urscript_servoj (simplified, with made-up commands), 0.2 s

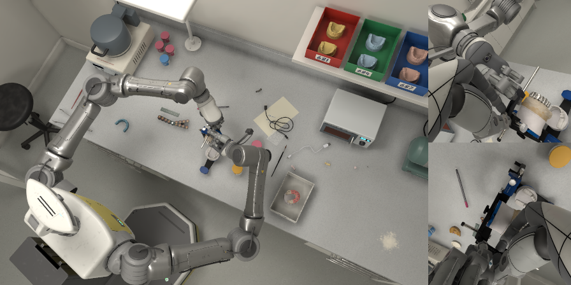R joints 47 47 -24 87 -77 83 -54, 622 -107 266, 0 100 -5, 0 -5 -100, 0, tips 18 41 122, 19 60 124, 7 49 67, -11 47 60. L joints 97 28 -70 73 122 -69 -47, 656 -103 280, 4 0 -100, 31 95 1, 0, tips 17 -38 134, 17 -61 135, 7 -47 75, -11 -43 67. Torso joints 750. Base. Camera 359 -541 1599, 17 28 -95, 61 -78 -12
right: servoj([0.8235, 0.8164, -0.4246, 1.5191, -1.3398, 1.4519, -0.9392])
right: rq_move(255)
right: set_thumb([0.018, 0.041, 0.122])
right: set_index([0.019, 0.060, 0.124])
right: set_middle([0.007, 0.049, 0.067])
right: set_ring([-0.011, 0.047, 0.060])
left: servoj([1.6942, 0.4945, -1.2181, 1.2687, 2.1370, -1.2123, -0.8198])
left: rq_move(255)
left: set_thumb([0.017, -0.038, 0.134])
left: set_index([0.017, -0.061, 0.135])
left: set_middle([0.007, -0.047, 0.075])
left: set_ring([-0.011, -0.043, 0.067])
set_torso([0.750])
set_base([0.000, 0.000, 0.0000])

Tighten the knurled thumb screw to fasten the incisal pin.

right: servoj([0.8241, 0.8158, -0.4259, 1.5178, -1.3424, 1.4516, -0.9407])
right: set_thumb([0.028, 0.060, 0.113])
right: set_index([0.023, 0.045, 0.115])
left: servoj([1.6968, 0.4939, -1.2214, 1.2681, 2.1360, -1.2161, -0.8072])
left: set_thumb([0.017, -0.039, 0.133])
left: set_index([0.017, -0.062, 0.135])
left: set_middle([0.007, -0.047, 0.076])
left: set_ring([-0.011, -0.044, 0.068])
set_base([0.000, 0.000, -0.0001])
